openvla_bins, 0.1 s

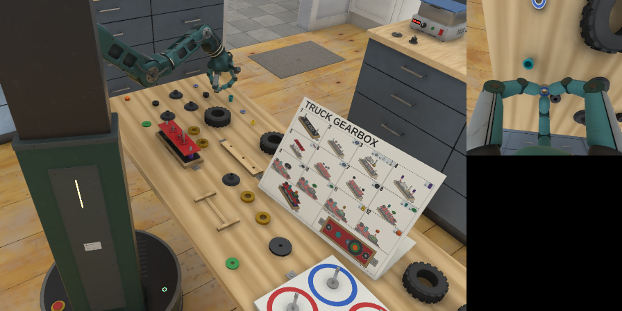R -54 -258 1577, -5 77 63, -97 12 -21, 16, tips 0 -16 136, 15 8 136, -14 8 136. Base. Camera 836, 5 -78 -63

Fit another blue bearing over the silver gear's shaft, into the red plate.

122 135 112 127 138 137 2 128 128 128 127 128 128 129 128 128 128 128 128
